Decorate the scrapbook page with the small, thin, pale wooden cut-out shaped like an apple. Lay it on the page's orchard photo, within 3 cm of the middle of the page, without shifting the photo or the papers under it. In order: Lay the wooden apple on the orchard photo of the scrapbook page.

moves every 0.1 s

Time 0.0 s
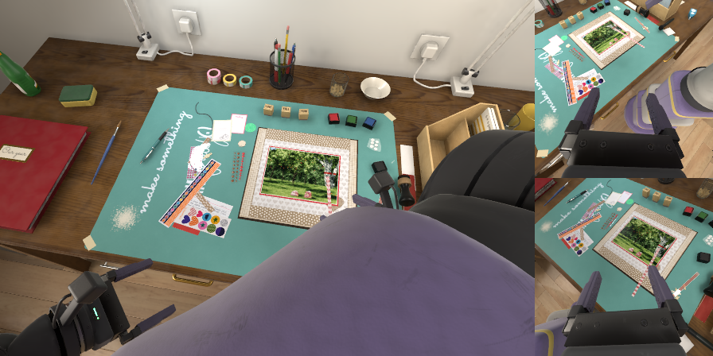C561 R533627305456559567584501555068e583553284 L459617269566555551555511417068e457590198

R500499499 L500500499
R497497503499502500500 L500498499
R493493508498505500500 L499496499
R489488515497508500500 L498494499
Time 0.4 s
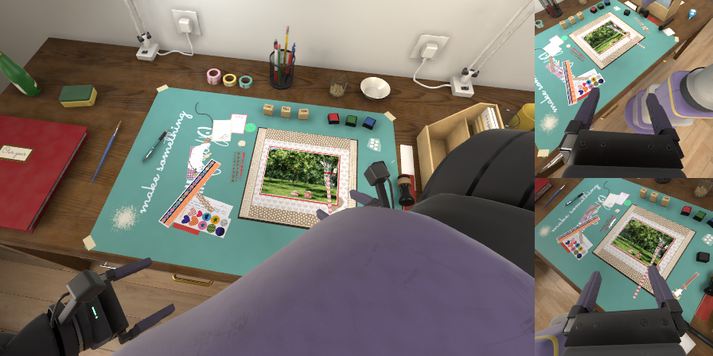C561 R531625308459561568586502550068e582552285 L458616270566555551555510417068e457590198

R485484521495511499500 L498491499
R482484527494513499500 L498487500
R481486531493514500493 L497484500
R479486533493515500500 L497481500
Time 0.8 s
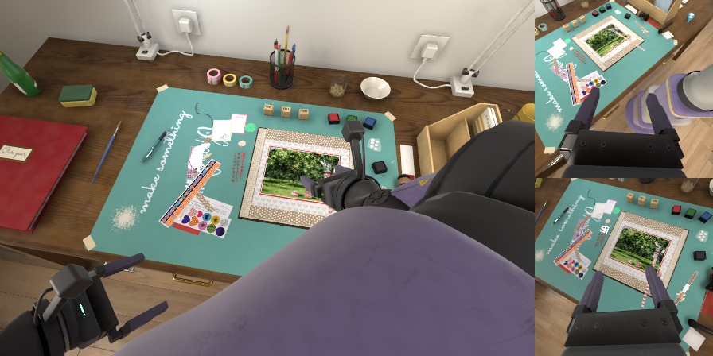C561 R523619321474568569595505531061e580552290 L457610270566555551555511417068e456590198

R477484533493516500496 L497479501
R476479531493516500500 L496478501
R477475527493515500495 L496477501
R478473524493515499500 L496476501
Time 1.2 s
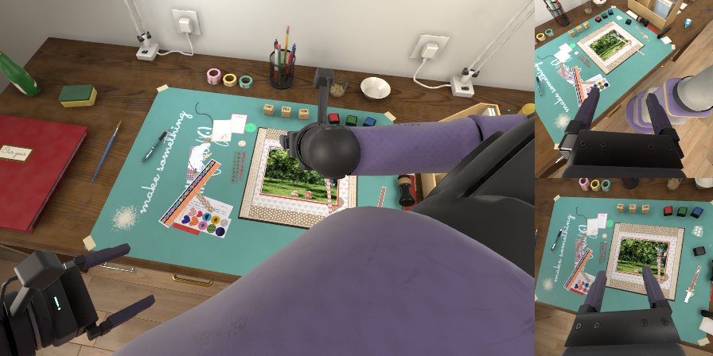C561 R513609335490575565600507507052e573561293 L456600271566555551555511417068e452590200

R479474522493515500495 L496475501
R479477523493515500500 L496475502
R479480526493515500495 L496476502e482496506
R478482528493515500500 L496477501e480494505
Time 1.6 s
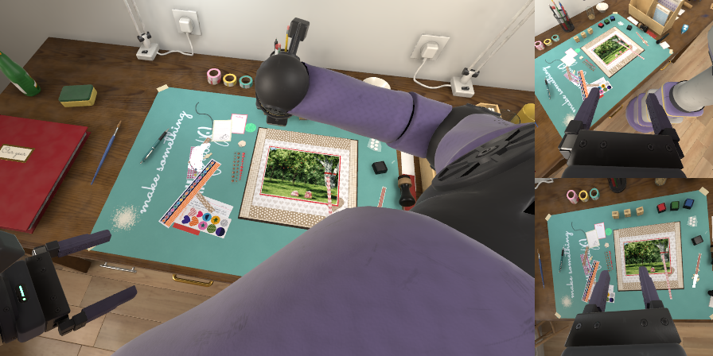C561 R504600346505583556598506484042e556569301 L454590272566555551555510417068e446589203

R477483529493515500495 L497478501e481494505
R477483529494515500500 L497479501e483494506
R477484529494515499496 L497480500e483493506
R478485529495514499500 L498483500e485494505
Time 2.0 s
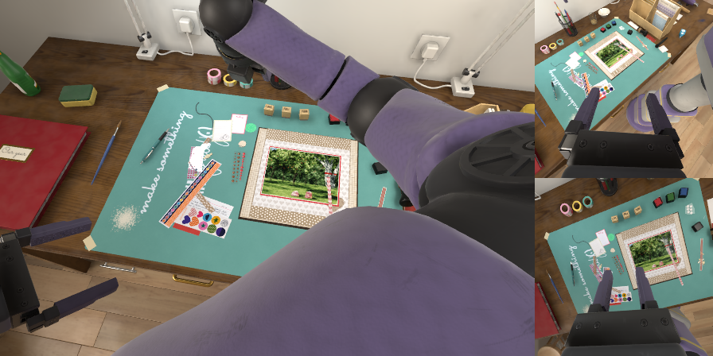C561 R493593360517588544592501462033e534567309 L453581273566555551555510417068e439586205

R478486528496512500500 L499487500
R482489524498507500500 L499490500
R486491519 L500493500
R493494512 L501496499
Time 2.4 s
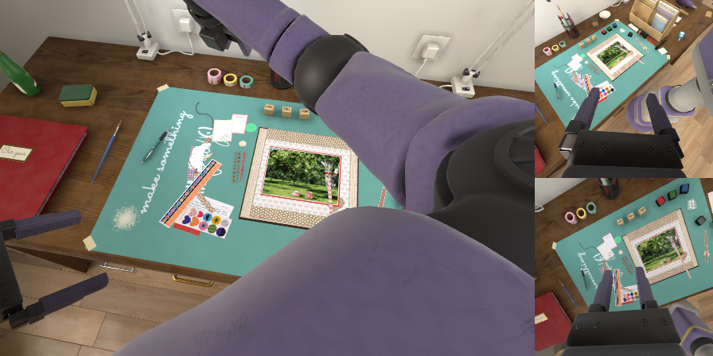C561 R486589369521590538589499454033e518557313 L453577273566555551555510417068e436585206

R499498504502501500497
R502500500
L501499499
R502500499500500500500
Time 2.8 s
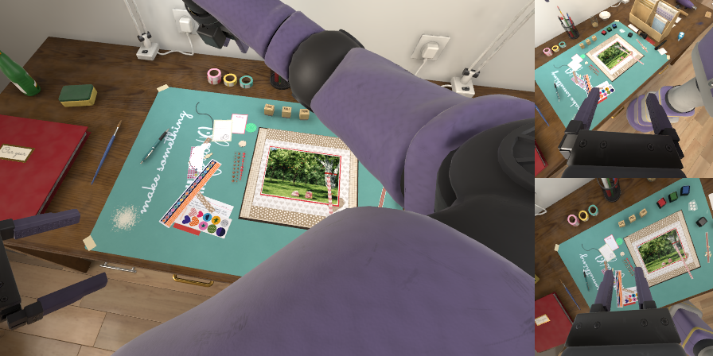C561 R485589370521589539588500453030e516556314 L453577273566555551555511417068e436585206

hold
hold
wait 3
R503498497 L501499498
hold
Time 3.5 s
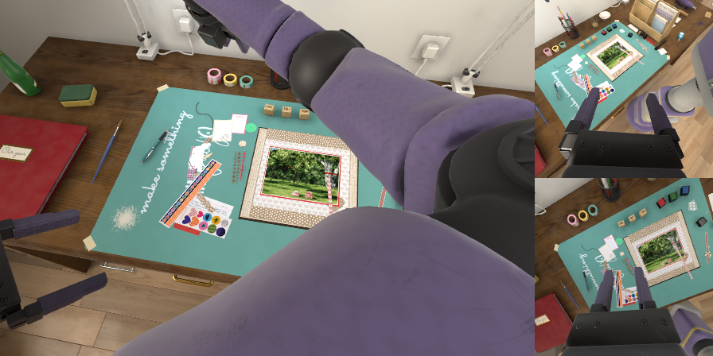C561 R485589370521590539588500453030e516556314 L453577273566555551555511417068e436585206

L502499498
hold
hold
L500500499
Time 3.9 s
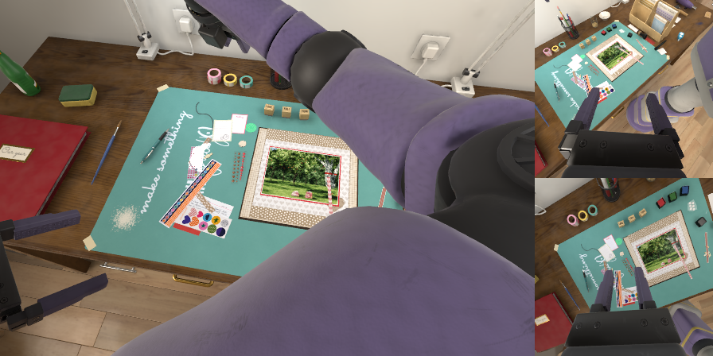C561 R486589370521590539588500453030e517556314 L453577273566555551555511417068e436585206

R501501498 L500501499
R501504498e498504500 L501505499e495502498
R501508498e498509501 L501509498e492505496
R501512498e498512501 L500512498e492509497
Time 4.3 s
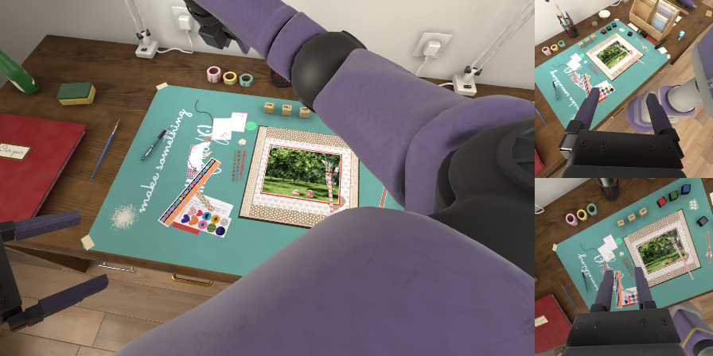C561 R486589370521590539588500453030e517555314 L453577273566555551555511417068e435583205

R501516498e498516501 L500516499e492512497
R501520498e498519501 L501520499e493515497
R502523498e498521501 L501523499e494517496
R502525499e498522500 L501526499e496517495
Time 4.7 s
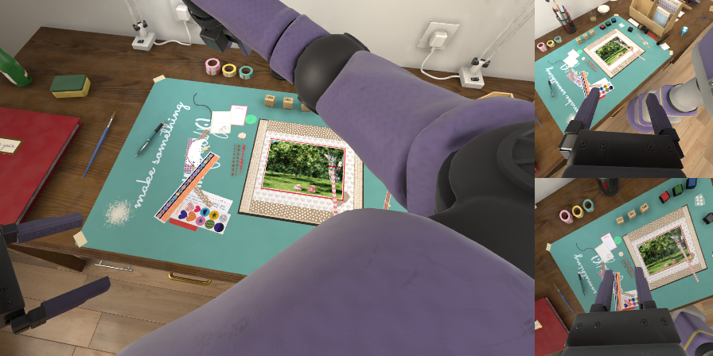C561 R486590369521590539588500453030e518556313 L453578272566555551555511417068e433581202

R501523499e498521500 L501523499e496517497
R501520498e498519501 L501519498e495517500
R501519498e498519501 L500519499e495517500
R501519498e498519501 L501520499e496517500
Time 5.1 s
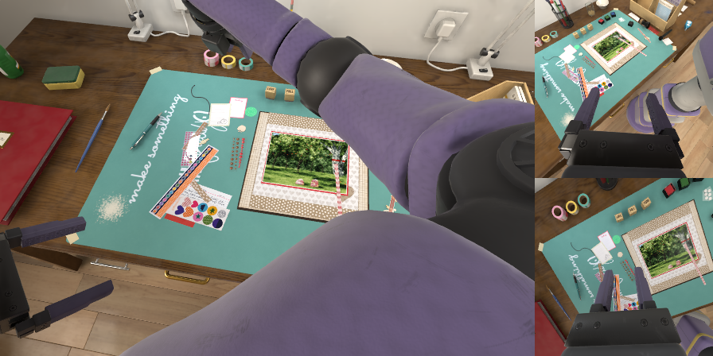C561 R487591368521590539588500453030e519556313 L454579272566555551555510417068e432579199

R501518498e498519501 L501518499e495517501
R501519499e498520501 L501519499e495517501
R501521499e498520501 L501521499e496518500
R501520498e498520501 L501520499e496518500
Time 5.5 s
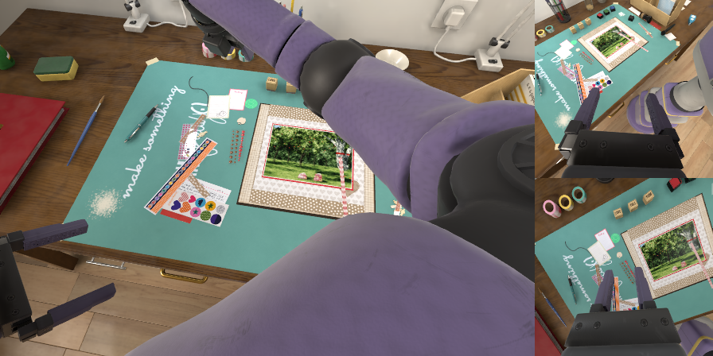C561 R487591368521590539588500453030e519557313 L454579271566555551555511417068e431578197

R502518498e498520502 L500518498e496517501
R502518499e498519502 L500518498e496517501
R501518499e498519502 L501518499e496517501
R501519499e498520502 L501520499e496517501
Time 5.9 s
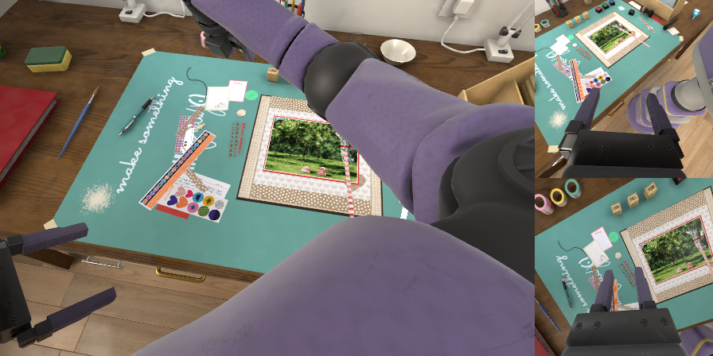C561 R488591367521590539588500453030e521557312 L455578270566555551555511417068e430577196

R501519498e498520502 L501520499e496518501
R501520498e498521502 L501520499e496518501
R501520499e498520502 L501519499e495518501
R501520499e498521502 L501520499e495518501
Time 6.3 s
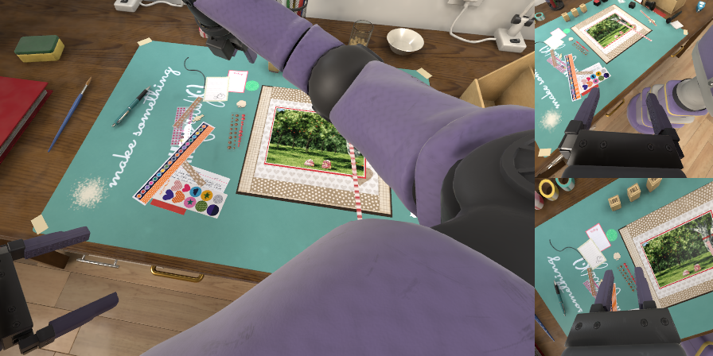C561 R489591366521590539588500453030e522559312 L456578269566555551555511417068e429576194

R501520498e498521502 L501521499e496518501
R501520498e498521502 L500520499e496518501
R501519499e498520502 L500519499e495517501
R501519499e498520503 L501519499e495517501
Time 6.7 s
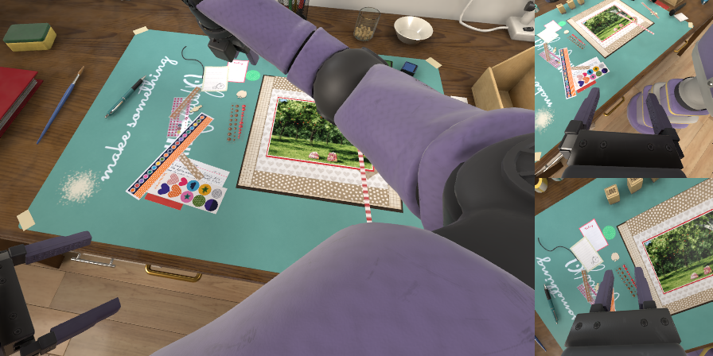C561 R490590364521590539588500453030e523558312 L457578267566555551555510417068e429574192

R501519499e498520503 L501519499e495517501
R501520499e498521502 L501521499e496517500
R501519499e498520502 L500520499e496516500
R501518499e499519503 L500518499e495515501
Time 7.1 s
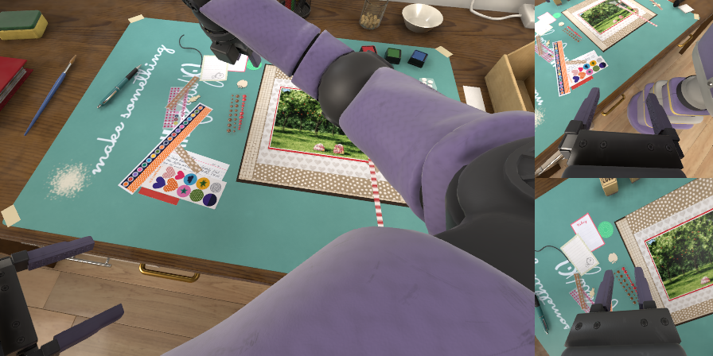C561 R491590363521590539588500453030e525559311 L458578266566555551555511417068e428572189

R501518499e499519503 L501518498e494515500
R501517499e499520503 L501517499e494515501
R501513498e499519504 L501514499e492514502
R501509498e499514504 L501510499e492510502
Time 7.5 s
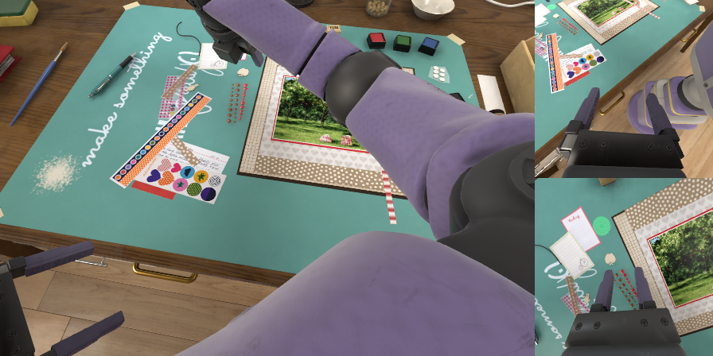C561 R492588361521590539588500453030e527559311 L459576264566555551555511417068e427569187

R501506499e498508502 L501506499e494503500
Le496498500
R501500499
hold
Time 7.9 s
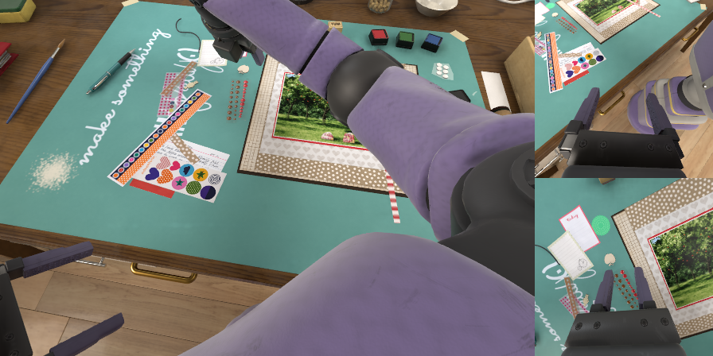C561 R492588361521590539588500453030e527560311 L459576264566555551555511417068e425568186

hold
R499504503
R496507508
R492510513
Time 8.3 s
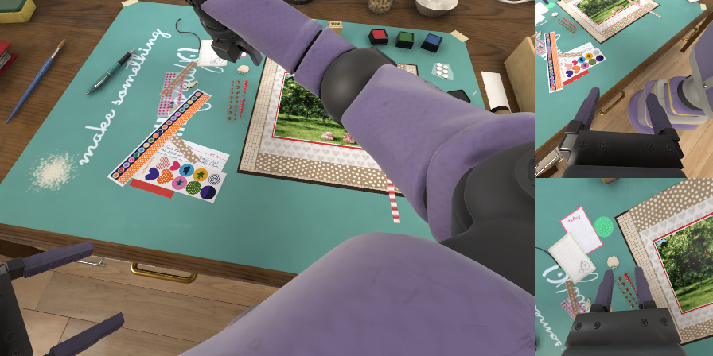C561 R491590364521590539588499453030e525559311 L459576264566555551555511417068e425568186

R491513515500500501500
R494512511
R497510506
L501500498
